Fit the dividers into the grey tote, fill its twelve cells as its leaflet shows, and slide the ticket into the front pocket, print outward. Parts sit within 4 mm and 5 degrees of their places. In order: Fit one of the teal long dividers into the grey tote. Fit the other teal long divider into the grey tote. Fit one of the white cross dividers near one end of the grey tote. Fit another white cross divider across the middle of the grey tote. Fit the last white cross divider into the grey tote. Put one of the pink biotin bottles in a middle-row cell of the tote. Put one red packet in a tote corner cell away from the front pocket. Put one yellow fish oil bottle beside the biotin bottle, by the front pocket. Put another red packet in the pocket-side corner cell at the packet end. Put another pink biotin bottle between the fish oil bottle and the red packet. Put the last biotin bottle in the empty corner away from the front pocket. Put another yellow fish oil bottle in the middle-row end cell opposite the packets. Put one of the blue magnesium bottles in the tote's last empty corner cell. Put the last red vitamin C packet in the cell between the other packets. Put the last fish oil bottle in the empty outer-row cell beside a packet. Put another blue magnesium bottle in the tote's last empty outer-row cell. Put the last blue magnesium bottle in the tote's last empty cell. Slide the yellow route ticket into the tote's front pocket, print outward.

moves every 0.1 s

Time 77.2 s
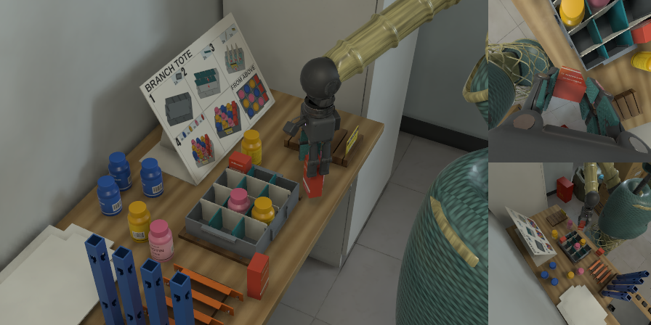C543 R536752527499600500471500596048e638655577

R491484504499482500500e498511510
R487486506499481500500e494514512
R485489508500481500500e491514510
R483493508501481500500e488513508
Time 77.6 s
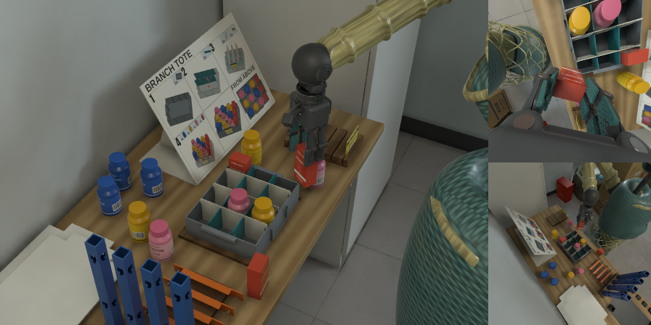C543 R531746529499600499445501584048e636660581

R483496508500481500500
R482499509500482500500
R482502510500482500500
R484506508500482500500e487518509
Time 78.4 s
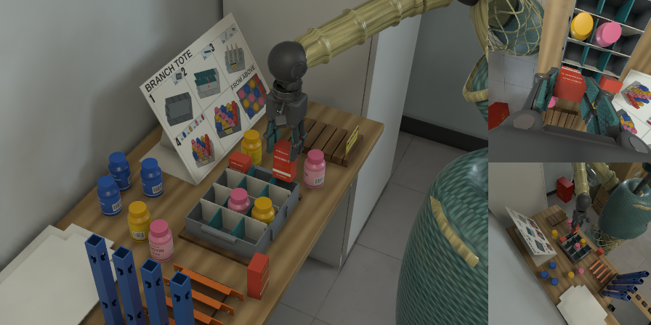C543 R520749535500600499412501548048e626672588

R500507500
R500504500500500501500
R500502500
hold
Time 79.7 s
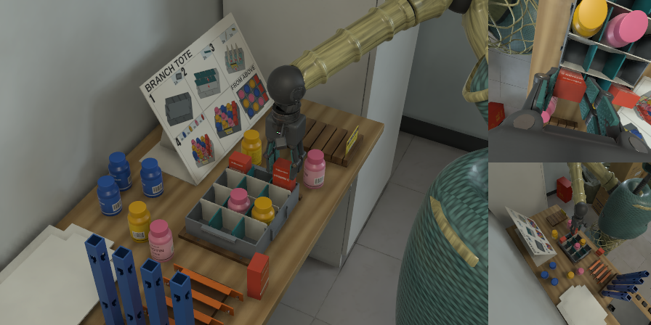C543 R520766536500600499411501546048e623679591

R500520499500500500509
R500509500
hold
hold
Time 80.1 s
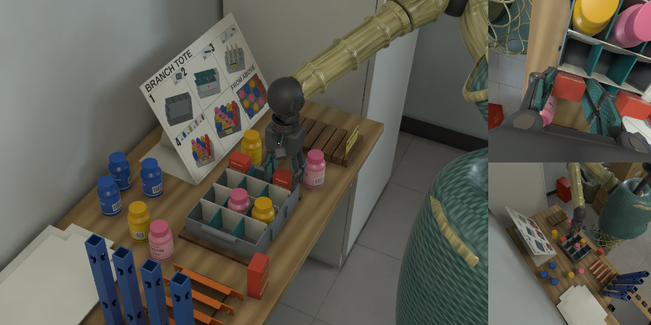C543 R520772536500600499411501546057e621681591

hold
hold
R504485503
R509471507
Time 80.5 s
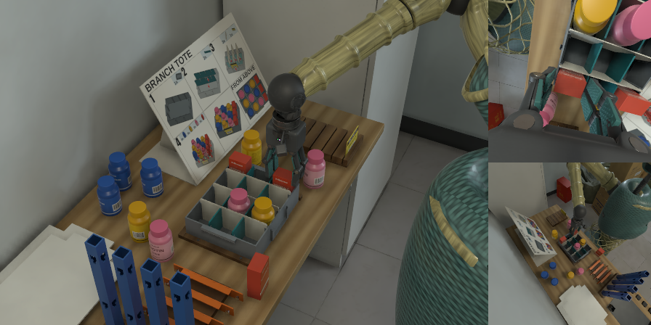C543 R521768537500600499411501546057e622680591

R521468518e533490505
R531475528500501500503e545496512
R537484534e550501514
R537492533e548503512
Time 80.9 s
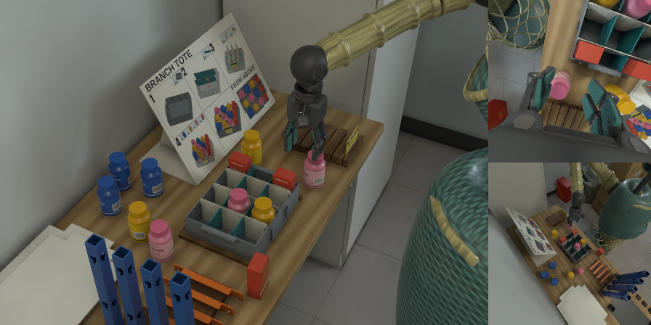C543 R534758549500600499412500547060e640677595

R528504524e533506509
R516513515e517507507
R506514506e504506504
R501509501e499503502
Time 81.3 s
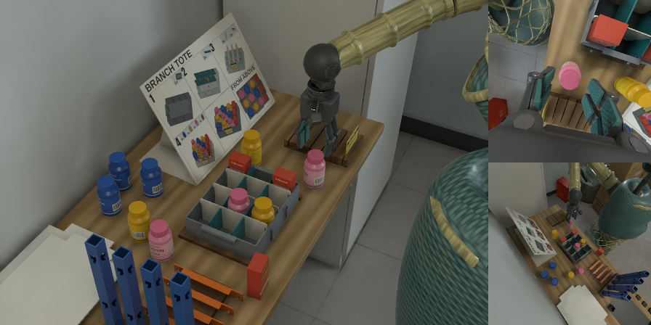C543 R540763554500600499412501547060e650680598

R500505499501500500500e498501501
hold
R500501500
hold
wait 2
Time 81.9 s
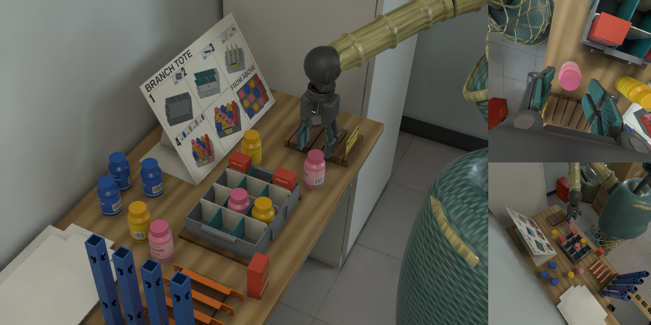C543 R541764554500600499412500547060e649680599

R499508500
R499516500
R499519500
R500516500
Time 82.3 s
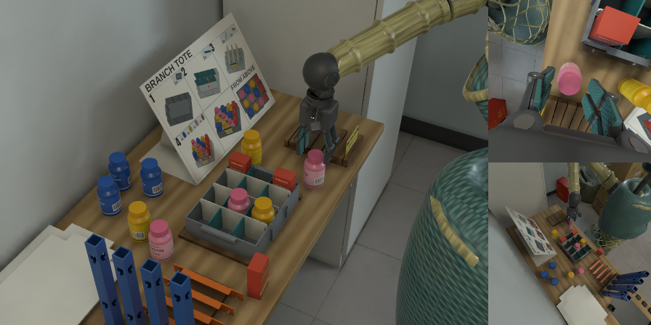C543 R540769554500600499412500547060e648682599

R500509499e498507503
Re500505502
R500500500
R500500500500500500474
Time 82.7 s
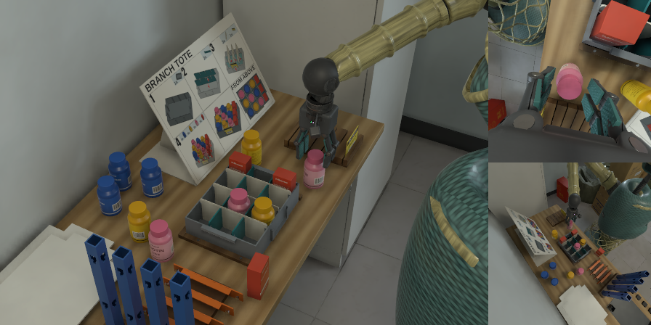C543 R540771554500600499412500547060e647684600

hold
hold
hold
hold
hold
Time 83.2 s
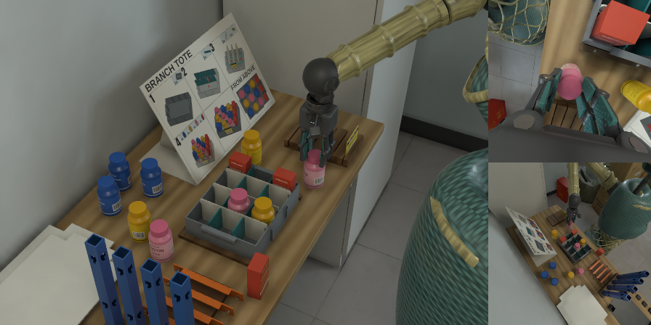C543 R540772554500600499412500547038e647684600

R500485500
R500468500
R499455499e509483492
R497451496e506483491
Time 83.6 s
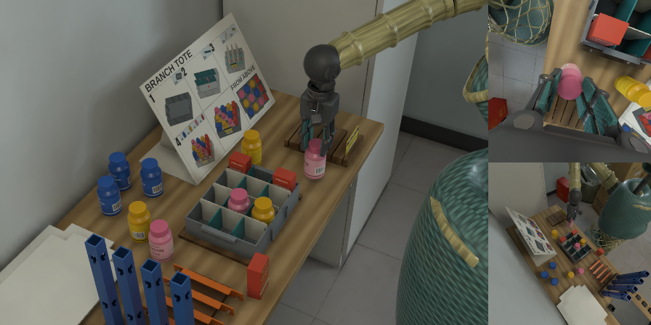C543 R540760554500600499412500547038e650679598

R489454489e495481488
R481461479e482481485
R472475469e469483483
R467486464e461486482
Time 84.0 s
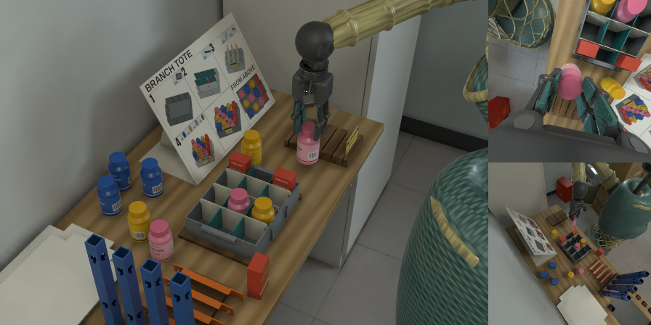C543 R533743546500600499412500547038e643671592

R466492462e458489481
R466494461e459491480
R468502463e460494481
R472511468500500501500e463499485
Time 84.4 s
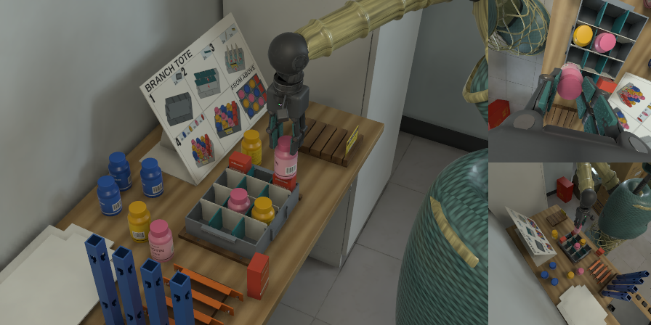C543 R519742529501600499412501547038e625667583

R482518480e475504493
R493521491e487507499
R499516498e495507502
R500510500
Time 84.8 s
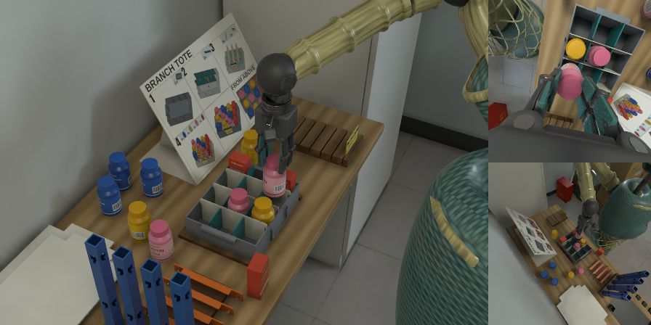C543 R514749524500600499412500547038e617669581

R500505500
hold
hold
R500500500
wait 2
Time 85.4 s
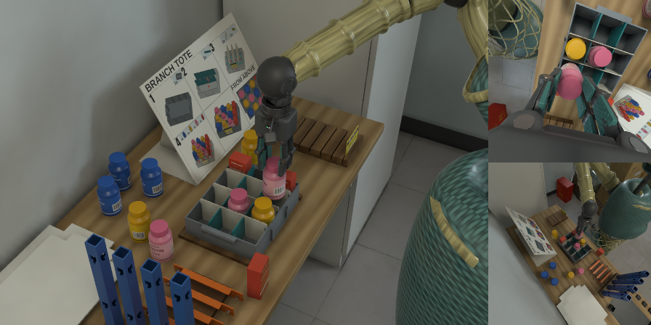C543 R513751524500600499412500547038e617669581

R500502500
R500506499500500499500
R500515499
R500524499
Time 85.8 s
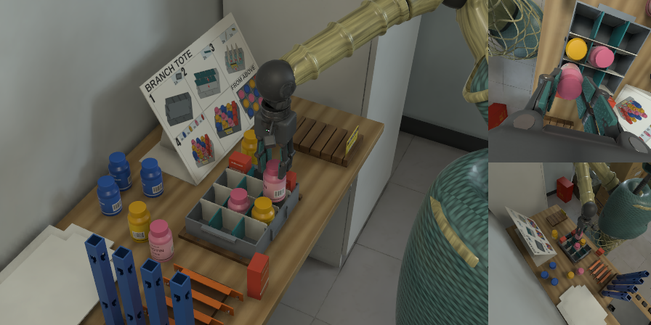C543 R513754524501600499412501547038e616670581

R500534500e491513506
R501538500e489516507
R501531500e491513505
R500519500500500500510e495508502
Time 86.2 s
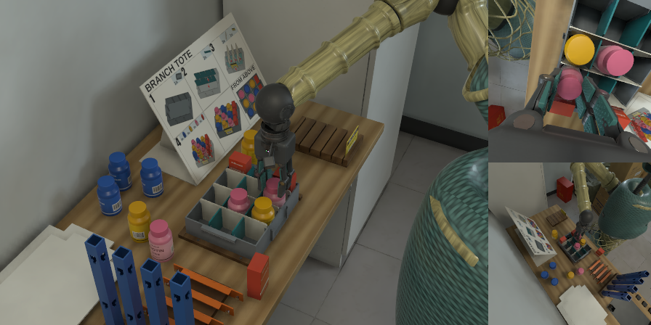C543 R513769524501600499412501547038e612676583

R500509499500500500509
hold
hold
hold
hold
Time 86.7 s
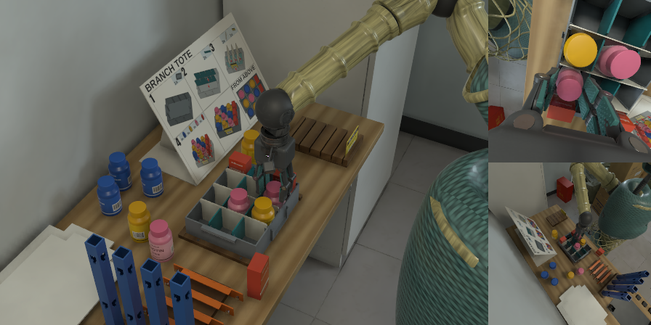C543 R513771524501600499412501547048e611677583

R497488495
R493478488
R486479474e485490484
R480486463e473493479
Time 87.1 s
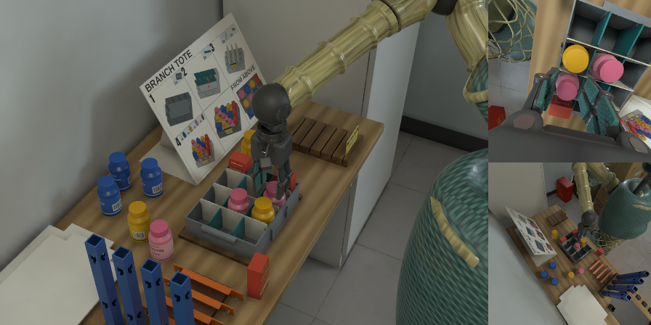C543 R511764518501600499412501547047e608674579

R477490458e469494475
R477490458e470494473
R482491464500500501500e476496477
R486493474e483497483
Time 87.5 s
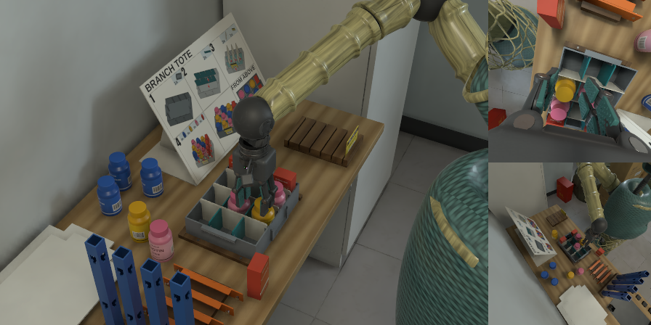C543 R501760501501600500412501547047e595671568

R493497487
R498499496
hold
hold
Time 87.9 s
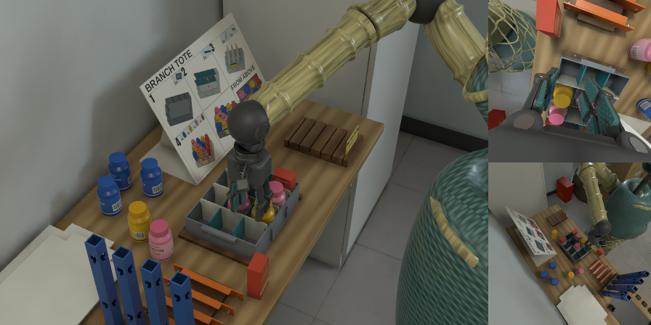C543 R499759497500600499412501547048e593671566

B500500501
B502500509
B505500525
R499501499 B508500542
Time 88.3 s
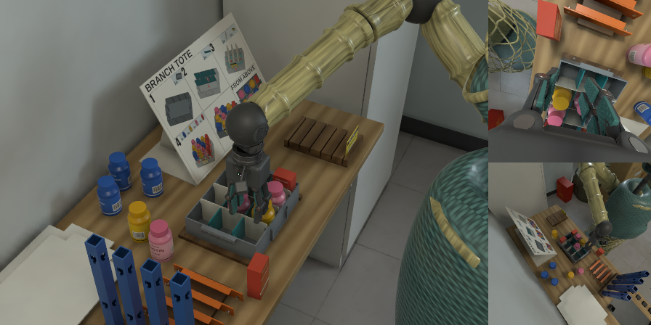C543 R498759494500600499410500544048e589671566

R498501498 B511501555
B513501563
B514501565
B513501562
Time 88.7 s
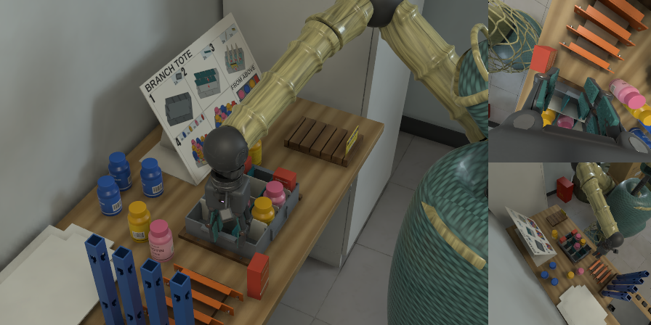C543 R487759474500600499404501528048e564671562

B511501555
B508500542
B505500525
R501499501
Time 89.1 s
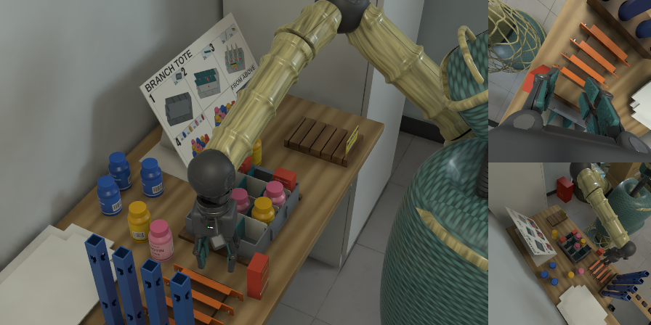C543 R483759460501600500401501515048e548671556

R501499502
hold
hold
hold
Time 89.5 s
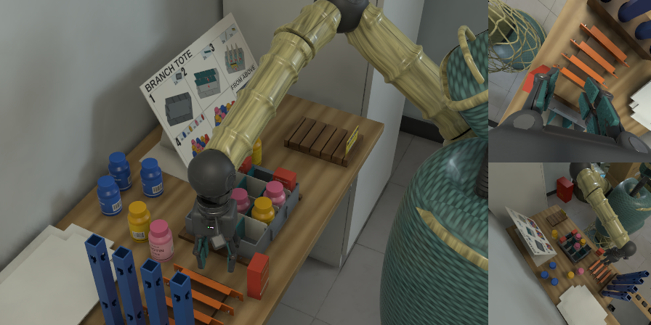C543 R483759460500600499401501515047e548671556

hold
R488499512500503500503
R475497524500507500506e501505508
R465496534500509500500e500507510
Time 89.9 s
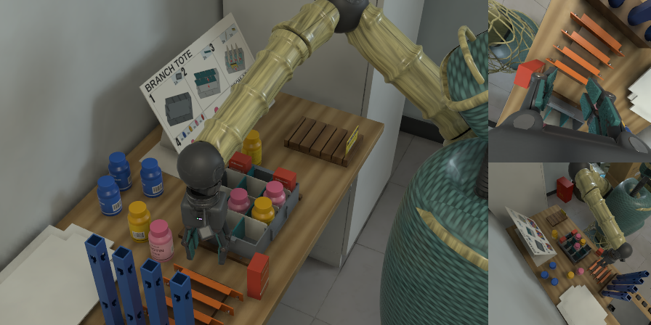C543 R476758467501600499402501521054e548672558

R461496538500510500503e499508509
R459496539501511501500e498508507
R459497539501511501503e497509505
R460499539501511501500e495510504
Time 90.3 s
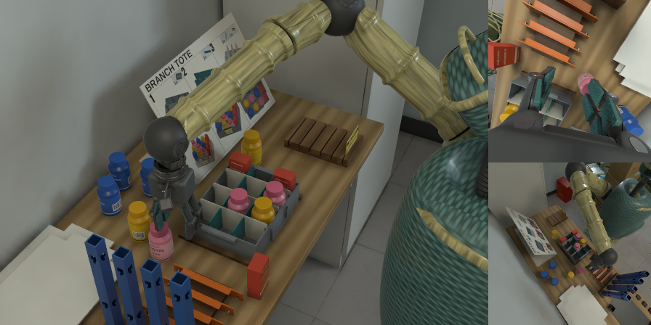C543 R458757484501600499407501537060e547676561

R463502536501510501500e493511502
R473510526501508501500
R484517514500506500500
R493515505
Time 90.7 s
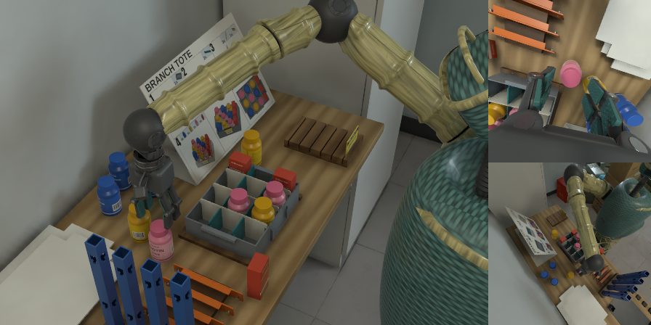C543 R448762493501600499412501547060e544681562

R498509502501501501500
R501505500
hold
hold
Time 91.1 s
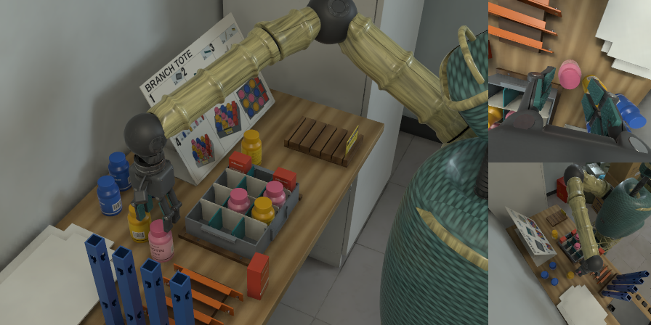C543 R448764494500600500412500547060e544681562

R500500500
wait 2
R499508498
R499516497
R499519497e495510502
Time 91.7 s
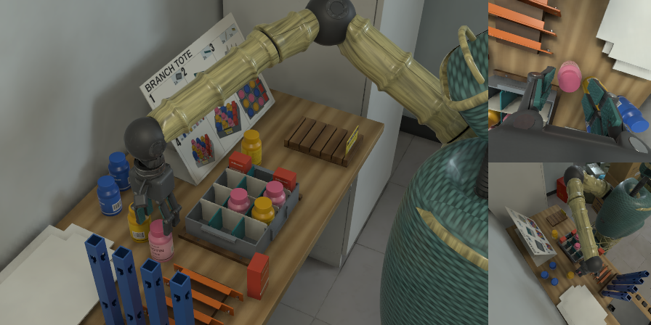C543 R448767493500600500412500547060e543682562

R500516499
R500509500
hold
hold
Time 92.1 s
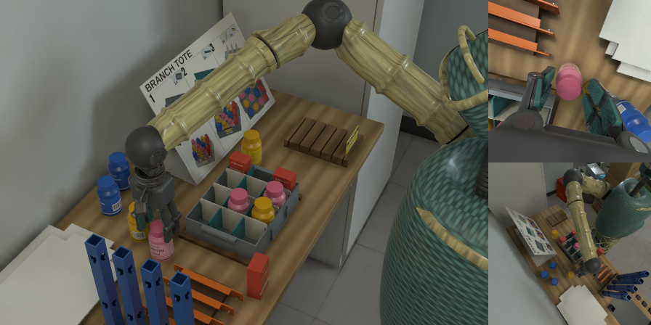C543 R448771493500600500412500547060e542685562

R501500500499500500475
hold
R500500500500500500500
hold
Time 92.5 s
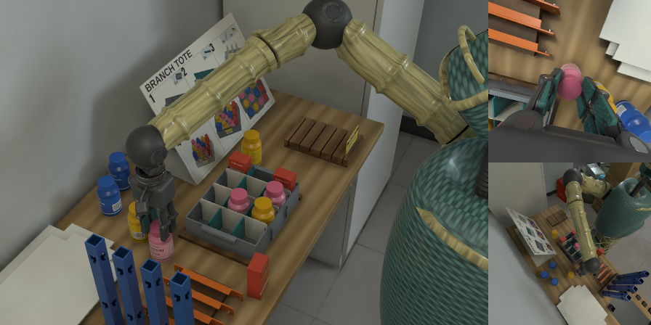C543 R448771493500600499412500547038e542685562

hold
hold
R502485501500500500496
R504470503
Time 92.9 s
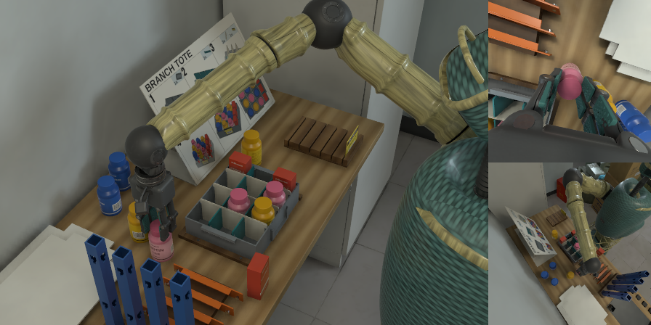C543 R448770493500600499412500547037e542684562

R511459509e517480507
R520458515e524479515
R528463521e530479522
R534470525e534481526
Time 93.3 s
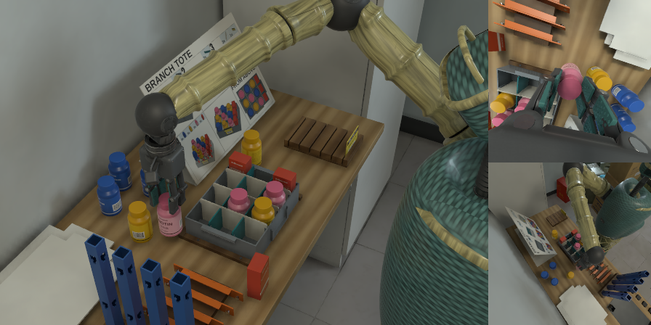C543 R456753499499600500412500547037e552675568

R536476527501500499500e535484527
R535484527e534488526
R527498520e524494520
R517510512e512501514
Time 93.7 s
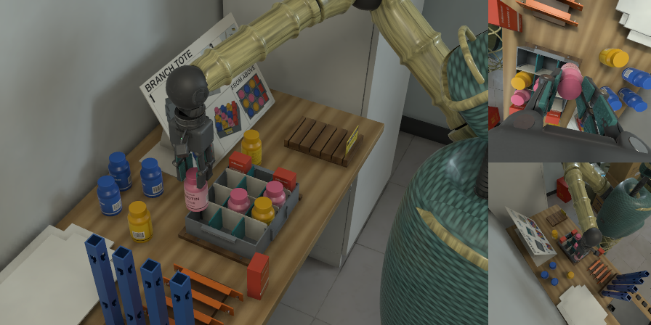C543 R470746510499600500412499547037e566669579

R507513505
R501509501
R500504500
hold
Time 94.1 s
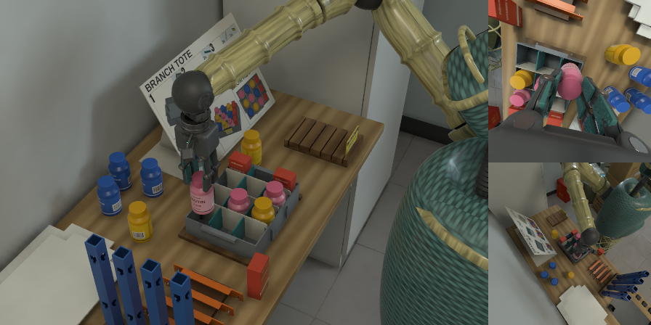C543 R472750511500600500412500547037e567670581

R500500500
hold
hold
R501503500
R501507500499500501500
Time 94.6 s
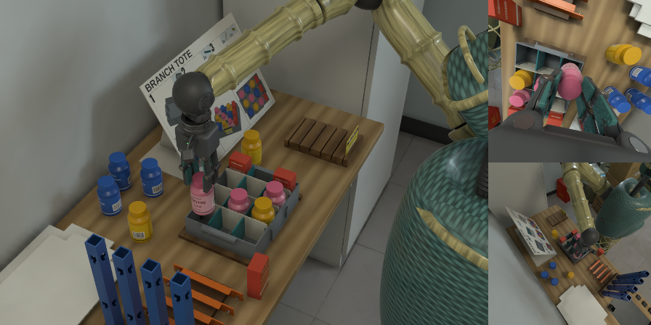C543 R472751511500600500412500547037e567670581

R501515500
R500524500e494511504
R500534500e490515504
R500539500e489516504
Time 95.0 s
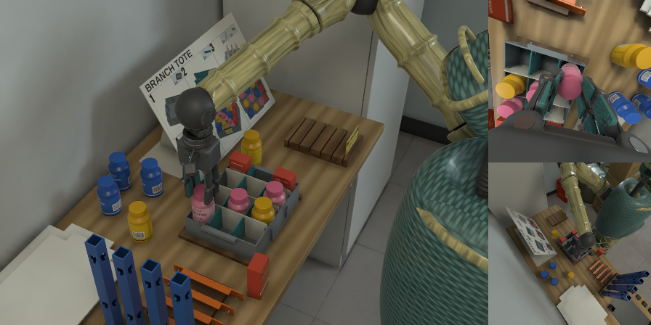C543 R472763511500600500412500547037e564675583

R501531500
R501520500500500500510
R501508499
R500502499
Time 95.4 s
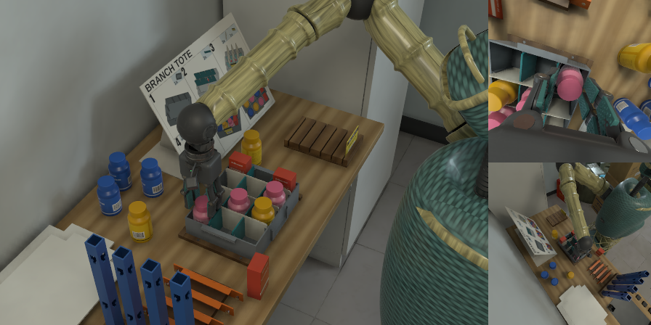C543 R472771511500600500412500547047e562678583

hold
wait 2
R496484500
R489470499500500500505e502492494
R474468497e491497487
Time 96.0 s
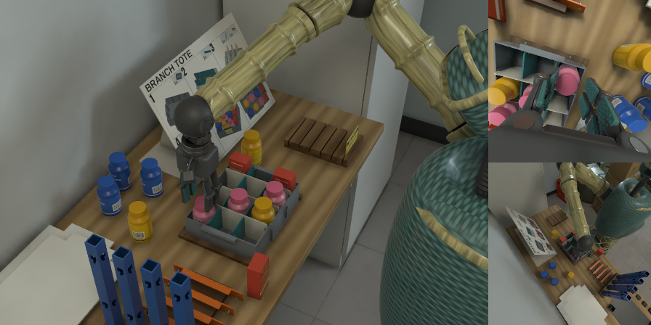C543 R470764511500600500412500547052e562676582

R458476496500500500505e478504479
R448486495e469510474
R445494494501500500503e466515471
R446500494e464519469
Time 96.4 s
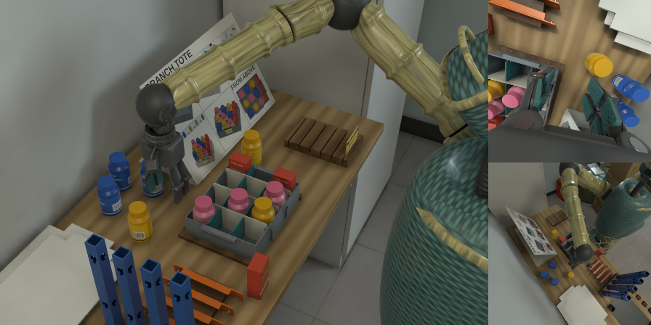C543 R450757509500600500412501547060e551680572

R449505494
R463513496
R480518498
R492515500
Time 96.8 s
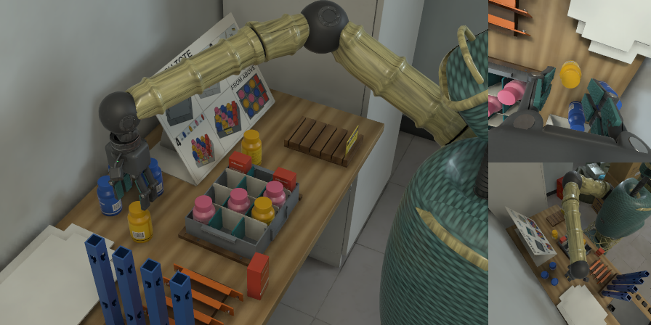C543 R434762507501600500412501547060e540688562

R498509500
R500505500
R500503500
hold
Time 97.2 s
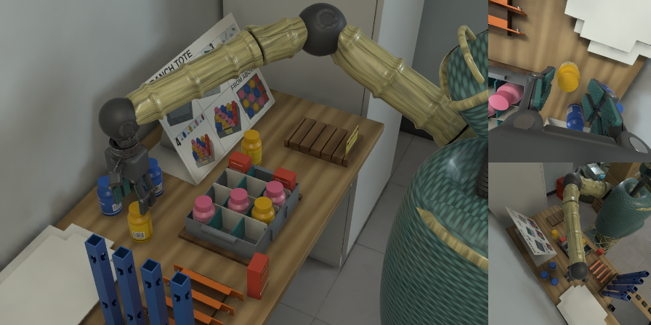C543 R433764507500600500412500547060e539689562

hold
hold
R501507500
R502515500e499508505
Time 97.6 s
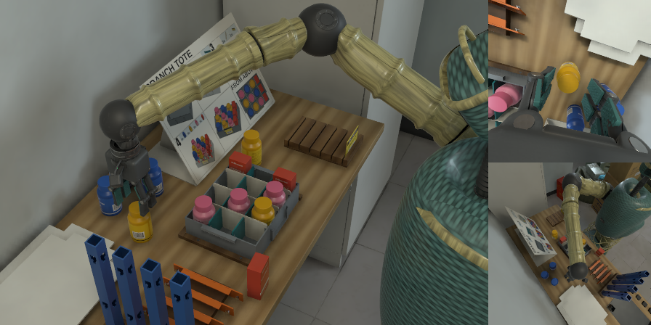C543 R434767507500600500412500547060e539689562

R502518500
R501515500
R500508499
hold
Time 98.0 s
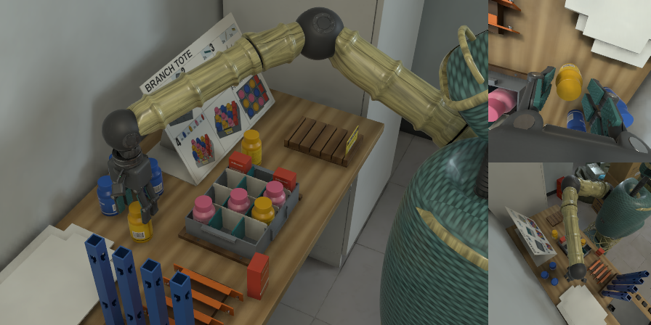C543 R434772507500600500412500547060e538692563

hold
R500500501500500500474
hold
hold
hold
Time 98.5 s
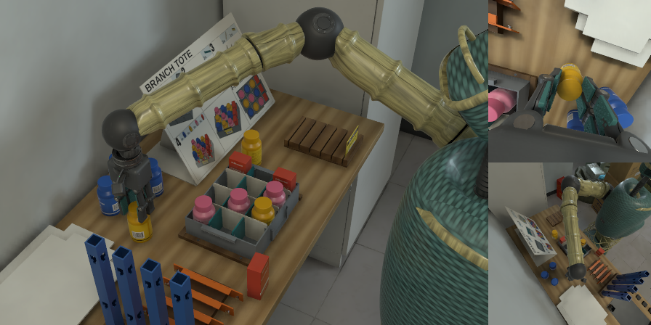C543 R434772508500600500412500547038e538692563

hold
hold
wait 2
R502483500
R505466499e508485500
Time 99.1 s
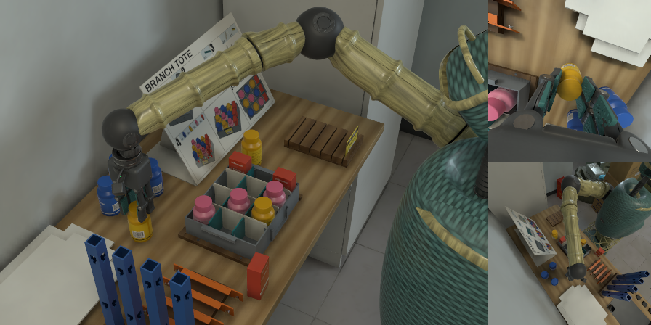C543 R434770508500600500412500547037e539691563

R514454498e515478504
R524453498e520473507
R533457498e527470512
R542464497e531471516
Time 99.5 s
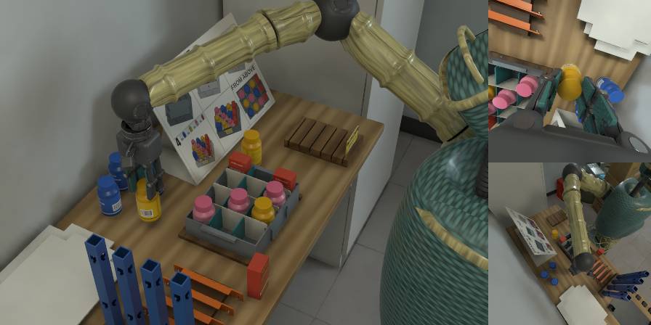C543 R443751507499600500412499547037e547679566

R549472496e534473519
R553478496e535475520
R555485496e536478520
R555491496e535482519
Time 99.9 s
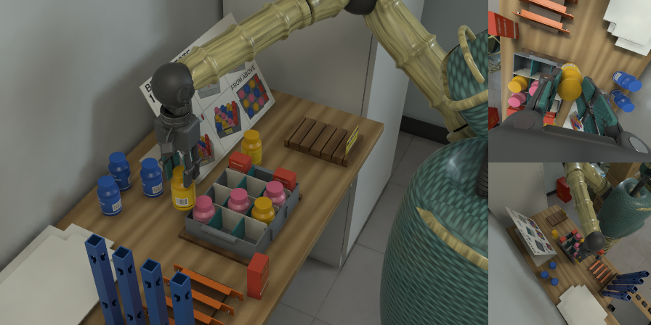C543 R465741505499600500412499547037e563668574

R553502496e531488519
R548512496e525493517
R532520498
R516523499
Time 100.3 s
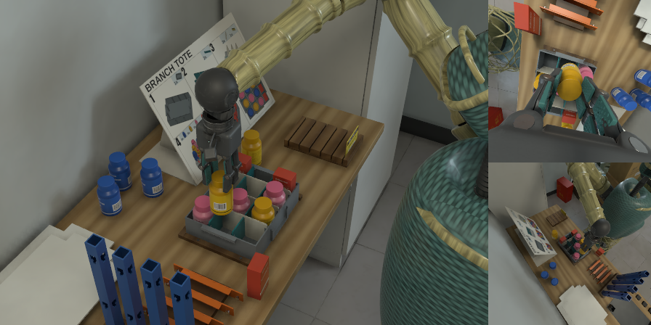C543 R484745504499600500412499547037e573665581

R505519499
R501511499
R501504500
R500502500
